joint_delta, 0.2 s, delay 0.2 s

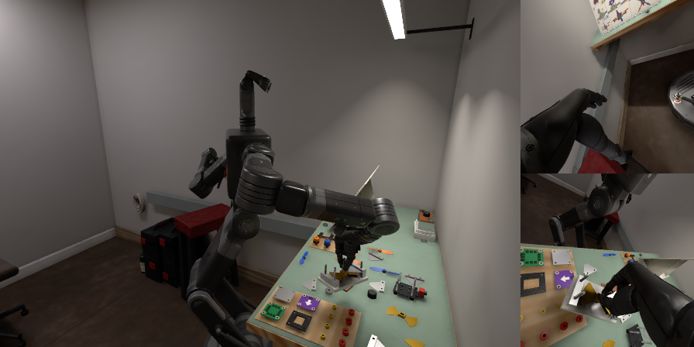R joints 77 100 -91 100 126 -85 -108, 225 -472 998, 1 1 -100, -19 98 1, 0, tips 15 40 124, 17 54 125, 6 45 63, -10 43 56, -22 42 51. L joints -47 -3 102 115 89 -103 -68, -101 491 954, 0 0 -100, -100 0 0, 96, tips 15 12 123, 21 -106 124, 4 -106 125, -13 -107 122, -28 -104 102. Torso joints 380. Base. Camera -106 -1154 1463, 12 96 -25, 99 -12 0

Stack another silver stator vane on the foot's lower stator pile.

R501498502499499498504501t504525488i505473485m500500500r500500500l500500500 L501502498501498501502500 B458469468
